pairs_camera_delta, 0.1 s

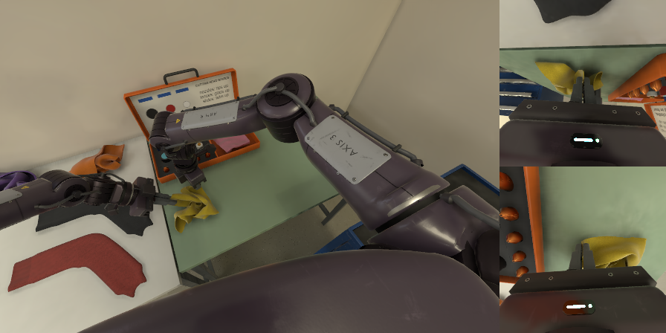R -192 67 690, 0 58 82, 66 62 -43, 3. L -262 116 648, 67 26 70, -27 -78 56, 2. Base. Head -16 54. Camera 640, 0 -58 -82

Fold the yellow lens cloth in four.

R: position x=+8 y=-12 z=-15 rotation rx=+0.0 ry=+0.6 rz=+0.8 grip=+3 | L: position x=+2 y=-11 z=-14 rotation rx=-1.0 ry=-2.7 rz=+1.3 grip=-2 | base forward=+0 left=+0 turn_left=+0.0 | head pan=-0.1 tilt=+0.0
